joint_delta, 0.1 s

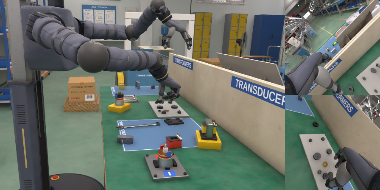R joints 71 45 -85 101 64 -49 17, 561 -119 48, 2 -1 -100, 73 69 1, 28, tips 16 17 107, 16 77 107, 6 43 74, -10 40 66, -22 39 59. L joints 86 25 -62 92 53 -97 55, 617 89 283, 0 0 -100, -100 0 0, 96, tips 15 12 123, 21 -106 124, 4 -106 125, -13 -107 122, -28 -104 102. Torso joints 656. Base. Camera 464 -1218 358, -1 97 -24, 100 2 2

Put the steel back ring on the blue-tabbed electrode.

R493402503465437467576499i500500500m500500500r500501499l500500499 B500500500
